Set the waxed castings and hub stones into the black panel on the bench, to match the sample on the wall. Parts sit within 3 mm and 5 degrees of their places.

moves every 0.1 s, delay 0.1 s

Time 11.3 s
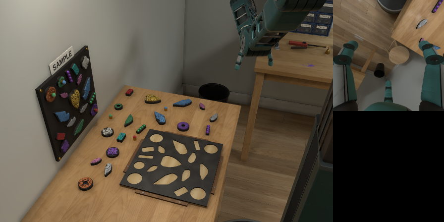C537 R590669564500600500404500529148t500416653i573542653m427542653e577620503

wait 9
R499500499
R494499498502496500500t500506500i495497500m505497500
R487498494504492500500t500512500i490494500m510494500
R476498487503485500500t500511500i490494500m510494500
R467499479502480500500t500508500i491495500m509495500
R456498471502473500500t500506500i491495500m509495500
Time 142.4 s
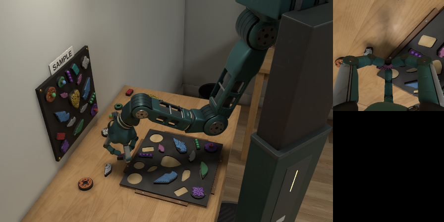C537 R468712464499600500599501486021t500481636i515508636m483510636e545681477

R548503491
R537507493500499499500i495496497m508494495
R525511495m508494495
R513512497t500504498i496497497m506495495
R504510499t500503499i497498498m505495496
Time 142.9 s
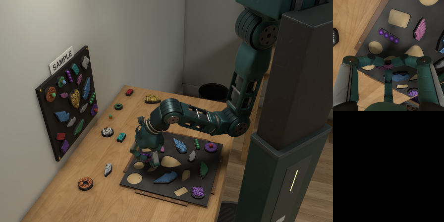C537 R490715460499600500599501487021t500481636i515508636m483510636e564684480

R500506500i497498498m505495496
R500502500m505495496
Rt500503498m505495496
Rm505495496
Rm505495496
Rm505495496
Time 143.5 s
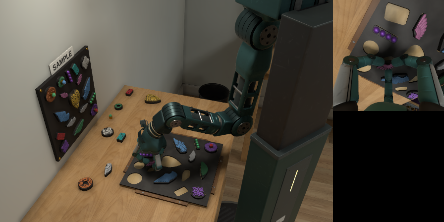C537 R491718460500600500599500487021t500481636i515508636m483510636e565684481

Rm505495496
Ri498498499m505495496
Ri498498499m505495496
Rm505494496
R500500500500499500500m505494496
R501504501500494500500m505494495
R501507501501490501500m505494496
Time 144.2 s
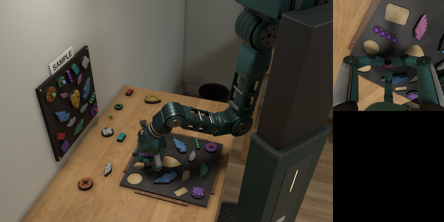C537 R491718460500600500599500489021t500481636i515508636m483510636e565684481

R501509501500492501500m505494496
R501508501m505494496
R501507501m505494496
R500505500m505494496
Ri498498499m505494496
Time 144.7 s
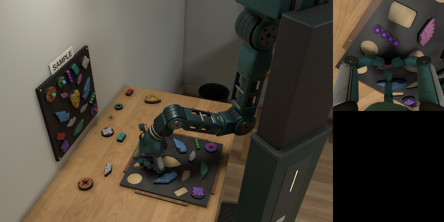C537 R491722460499600500600501498021t500481636i515508636m483510636e568685482

Ri498498499m505494496
Ri498498499m505494496
Ri498498499m505494496
Ri499499499m504496497
Rt500501500m501498499
R500501500t500499500i501500500m499500500
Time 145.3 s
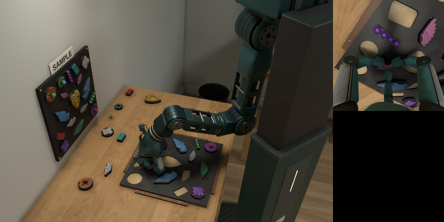C537 R491722460499600500600501497021t500481636i515508636m483510636e568685482

Rt500498500i501501500m499501500
R500499500t500497500i502501500m498501500
R500492500t500497500i503502500m497501500
R499485501500501500500t500495500i507504500m495503500
R493480507500505500500t500490500i511506500m491505500
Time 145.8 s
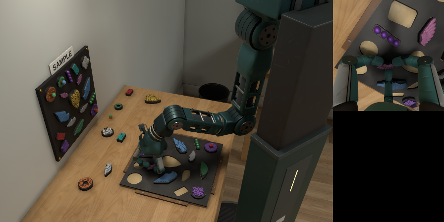C537 R491721460499600500600501497025t500478636i516510636m481511636e568685482

R484479516500511500500t500488505i513508506m488507507
R472485528500519500500t500490506m491505506
R463493538500525499500
R458499543500529499500
R458500544500530500500
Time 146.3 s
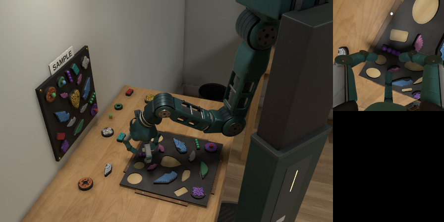C537 R481713471499600500596501473056t500464642i531518642m469518642e557683480

R458500544501529500500
R458499544501529500500
R458500543501530500500
R458500542501529501500
R461501539501527501500
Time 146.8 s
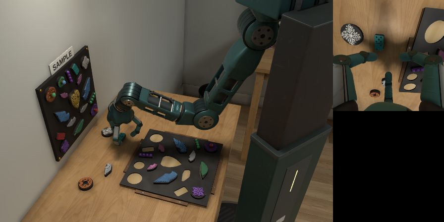C537 R459713493501600499570499428056t500463642i531518642m469518642e534677482

R465502536500524500500
R473505528500519500500
R481508520501514501500
R491510510
R496508503501502501500
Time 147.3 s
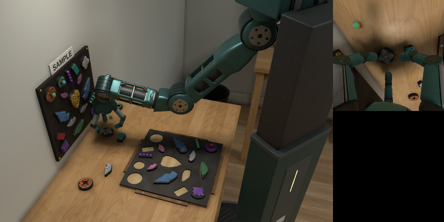C537 R443715509501600499538499407056t500463642i531518642m469518642e515664488

hold
R500501499
R500501500500500500500
R500501500
hold
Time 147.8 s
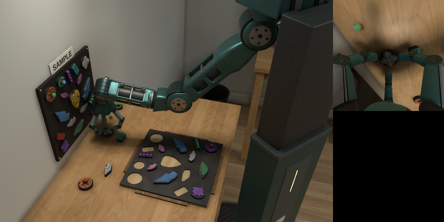C537 R442718510500600500536500407056t500463642i531518642m469518642e514664488

hold
hold
R501507499503499501500
R501513498505499502500
R501514498
R500509500502500501500
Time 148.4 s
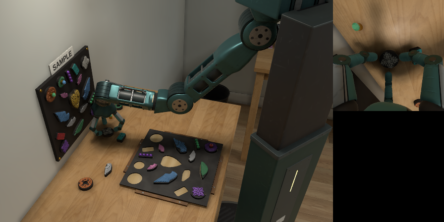C537 R442720510499600503537503407056t500463642i531518642m469518642e515665487

R500505501
R500502500
hold
hold
hold
R500501500t500502498i498499496m502499496
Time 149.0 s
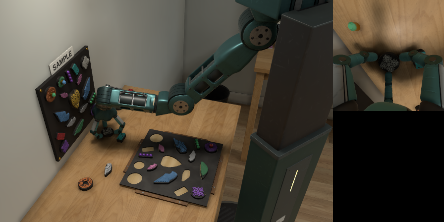C537 R442723510498600505537505407056t500463642i531518642m469518642e516665486

Rt500506494i496498494m504498494
R500501500i496498495m504498495
Ri496498498m504498498
Ri496498500m504498500
Ri496497500m504497500
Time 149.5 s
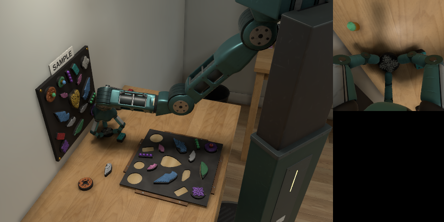C537 R442723510498600505537505407045t500469637i527515637m473515637e516665486

Rt500502500i500500499m500500499
Rt500500501i498499498m502499498
Rt500501500i495497497m505497497
R500500500t500502500i494497497
R500493500t500504498i492495497m508495497
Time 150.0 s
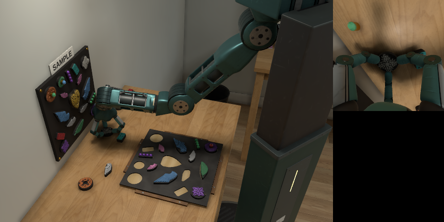C537 R442723510498600505537505407042t500470637i525514636m475514636e516665486

R502484500t500505497i491495496m509495496
R511475498t500505498i492495497m508495497
R523472496500501500500t500504499i495497499m505497499
R540480492500502500500t500499502i502501504m498501504
R534491493t500502502i500500504m500500504
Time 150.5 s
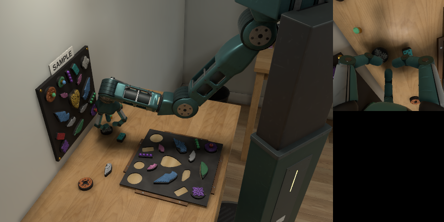C537 R448713509497600505536506407022t500476634i515509633m485509633e520668486

R518499496t500504502i499499503m501499503
Rt500506501i497498501m503498501
Rt500506500i496498500m504498500
Rt500505500i496497500m504497500
Rt500504500i496497500m504497500
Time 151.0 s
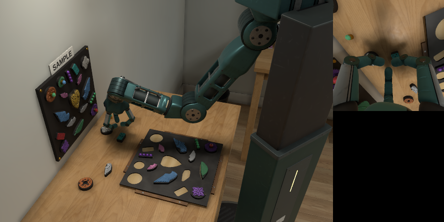C537 R455712507498600505535506406016t500482636i513508636m487508637e526673485

Rt500504500i496497500m504497500
Rt500504500i496497500m505497500
Rt500502500i498499500m502499500
Rt500494500i508505500m492505500
Rt500491500i510506500m489506500
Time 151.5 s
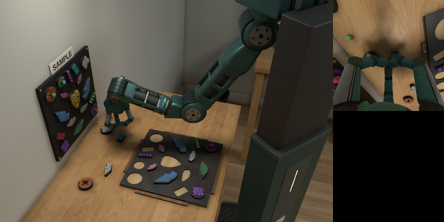C537 R455712507498600505535505406005t500487636i508505637m492505637e526673485

Ri509505500m491505500
hold
hold
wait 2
R500500501
R499500507t500495500i505503500m495503500
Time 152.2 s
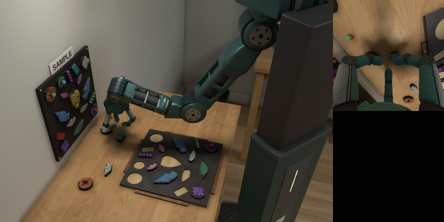C537 R455712507498600505535505406026t500478636i518511637m482511637e526673485

R498500514500501500500t500491500i508504500m492504500
R497500524500502501500
R496500533500502502500t500496500
R495499544499503503500
R494499552499503503500
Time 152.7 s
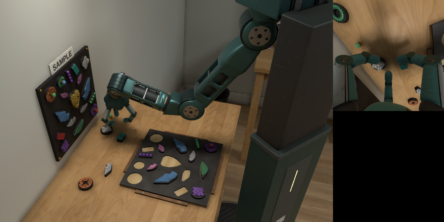C537 R454712516497600505533506406043t500470636i526515637m475515637e525672489

R494500556499503504500
R494500555499503504500
R494502551500503504500
R494503545500503503500
R496509533500503502500
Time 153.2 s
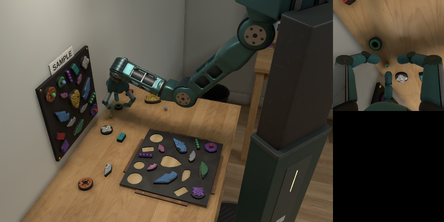C537 R450712543491600503528505404044t500470637i526515637m474515637e521667501

R498513521
R499514509
R499509503
R500505500
hold
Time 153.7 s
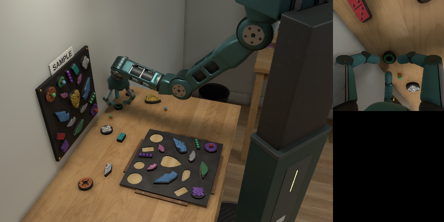C537 R449718553490599503525505403044t500470637i526515637m474515637e519663507

hold
hold
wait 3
R499504500
R498508500
R498512500
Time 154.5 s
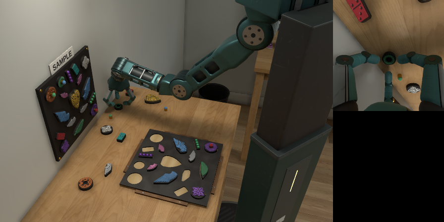C537 R449719553490599503525506403044t500470637i526515637m474515637e519664507

R499512500
R500510500
R500507500
R500504500
hold
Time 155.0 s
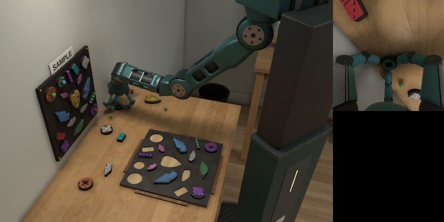C537 R448724553490599503525506403044t500470637i526515637m474515637e518663507

R500500500
hold
Rt500504500i497498500m503498500
Rt500506500i495497500m505497500
R500499500
R500500500t500504500i495497500m505497500
Rt500499499i498499498m502499498
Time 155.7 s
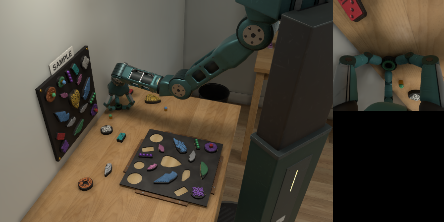C537 R448724553490599503525506403036t500474637i523513637m477513637e518663507

R500501500t500501498i496497497m504497497
R501501500t500503497i493496495m507496495
R502500500t500504498
R505500499
R508500497
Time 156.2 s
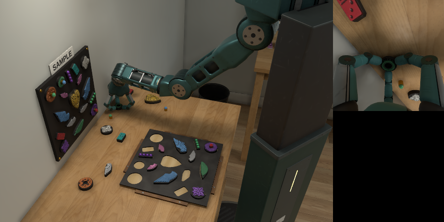C537 R448724553490599503525506403033t500474635i522512636m479512636e519663507

R512500496
R515500495
R516500495
R515500495
R513500496
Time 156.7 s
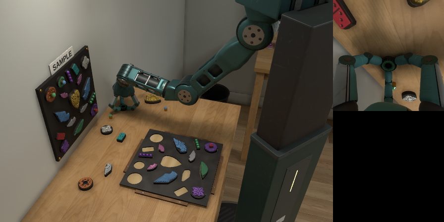C537 R455724551489599503525506403033t500475635i522512636m479512636e525669504

R510500497
R507500498
hold
hold
hold
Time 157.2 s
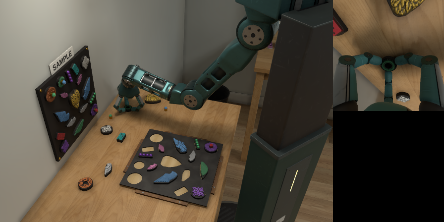C537 R459724550490599503525506403033t500475635i522512636m479512636e529672502

Rt500502500i497498499m503498499
R500499500t500501500i499500500m501500500
Rt500499500i501500500m499500500
R500498500t500498500i501501500m499501500
R500493500t500497499i502501499m498501499
R500486500500498499500t500497499i502501499m498501499
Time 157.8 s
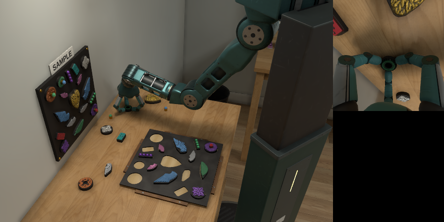C537 R459724550490599503525506403036t500473636i523513637m477513636e529672503

R500485500500491497500t500498500i502501500m497502500
R500489500499483494500
R500495500499480493500i501501501
R500498501499482494500t500500501
R500500500499487496500
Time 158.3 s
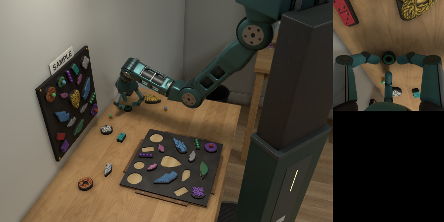C537 R459719550496600501543503410042t500470636i525514636m474515636e528670504

R500499500499492498500
hold
R500500500
hold
hold
hold
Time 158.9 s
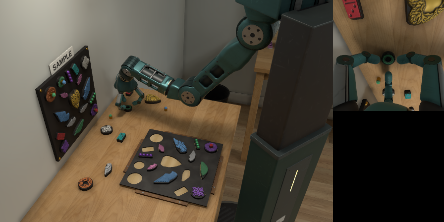C537 R459719550500600500555500416043t500470637i525515637m474515636e527670505

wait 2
R500507501500499500500
R500513502
R500514501
R500509501
R500504500
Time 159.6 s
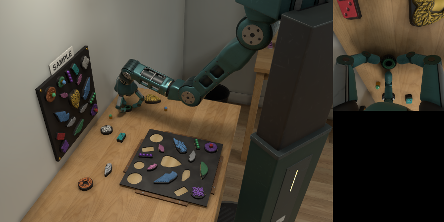C537 R459723550500600500556500417043t500470637i525515637m474515636e527670505

hold
hold
R500501500t500506500i495497500m504498501
R500502500
Rm504498500
Rt500498500i499500500m501500500
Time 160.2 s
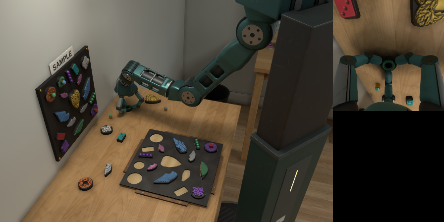C537 R459724550500600500556500417035t500474637i522513637m477513637e528670505

Rt500500499i496498498m503498498
Rt500503497i493496496m506496496
Rt500505497i492495495m508495495
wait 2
R500498500m507496497
R500492500
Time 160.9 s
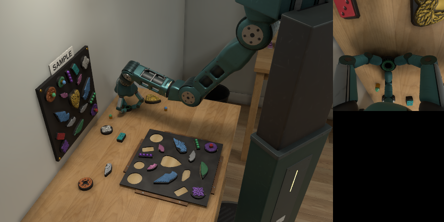C537 R459724550500600500556500417033t500475635i521512636m478513635e528670505

R500484499
R502475491
R504472479
R508480460
R511490444500500500500
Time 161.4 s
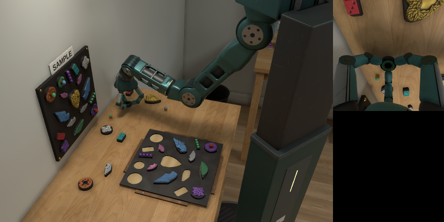C537 R460715546500600500556500417033t500475636i521512636m478513636e528671503

R513498436
R514500434
R514501434
R513501434499501499500
R513501434
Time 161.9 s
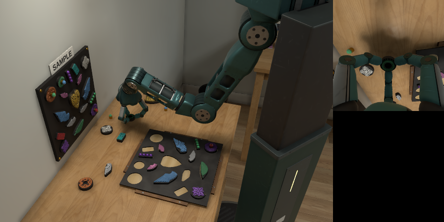C537 R467712516499600501556501417033t500475636i521512636m478513636e538678489

R513501434
R514501434
R513500435
R512501439
R510502446
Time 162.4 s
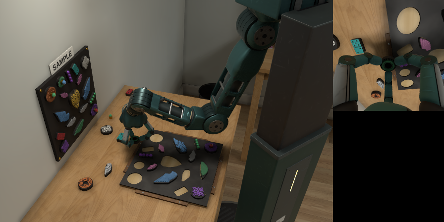C537 R474713482499600500555501416033t500475636i521512636m478513636e544680478

R508507458
R506511471
R504512485
R501510495
R500506499
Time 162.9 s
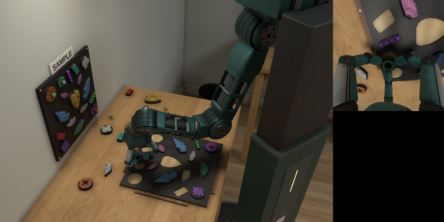C537 R478716463500600500555500416033t500475636i521512636m478513636e545680473

R500502500500501500500
hold
hold
hold
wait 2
R501503500
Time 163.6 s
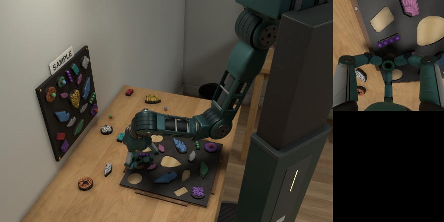C537 R478718463500600500554500416033t500475636i521512636m478513636e546680473

R501507500501499500500
R501509500
R500508500
R501506500
R500505500500500501500
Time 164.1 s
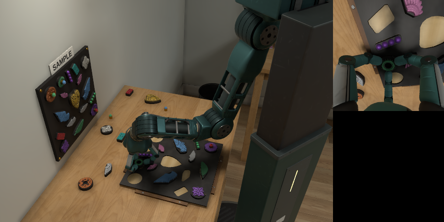C537 R478721463500600501555501416033t500475636i521512636m478513636e547681473

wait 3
Rt500502499i497498498m503498498
R501501500t500500501i499500500m501500500
Rt500499500i501500500m499500500
R500498500t500498500i501501500m499501500
R500492500t500498500i502501500m498501500
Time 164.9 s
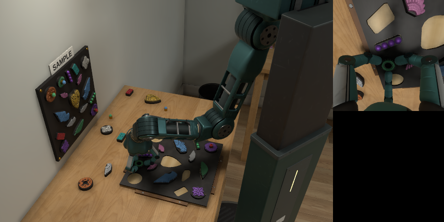C537 R479722463499600501555501416036t500474636i522513636m477513636e547681473

R498484500t500497500i502501500m498501500
R488479495500496500500t500493503i508505504m493504504
R476479489500492499500t500492506i509505506m493504506
R459486481500487499500
R446494476500483500500t500497503
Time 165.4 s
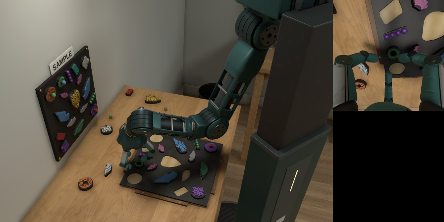C537 R472714460500600501561501421053t500465641i530517641m470517641e542679471

R439498473499481500500m499501501
R439499473499481500500
R443500475499482501500
R450501478499483501500
R461505483499487501500
